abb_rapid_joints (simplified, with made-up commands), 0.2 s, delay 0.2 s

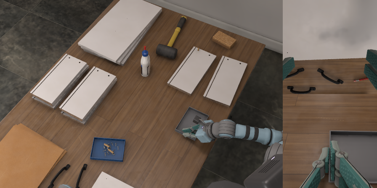R joints -14 45 121 -153 59 25, 399 -350 30, 67 0 -74, 0 -100 1, 1. L joints 69 0 46 0 -115 0, 552 212 159, 0 0 -100, 0 100 0, 120. Torso joints 276. Camera 151 397 1413, 31 -49 -81, -86 -50 -3
T_ROB_R: MoveAbsJ [-14.4,45.3,121.1,-153.0,59.4,25.2], v10, fine, tool0;
T_ROB_R: g_MoveTo 1.2;
T_ROB_L: MoveAbsJ [68.8,0.0,46.0,-0.1,-114.8,-0.1], v10, fine, tool0;
T_ROB_L: g_MoveTo 120.0;
Set_torso [275.6];

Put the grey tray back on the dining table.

T_ROB_R: MoveAbsJ [-14.5,45.5,121.0,-152.7,58.9,25.3], v10, fine, tool0;
T_ROB_R: g_MoveTo 17.0;
T_ROB_L: MoveAbsJ [69.0,-0.1,45.7,-0.1,-114.7,0.0], v10, fine, tool0;
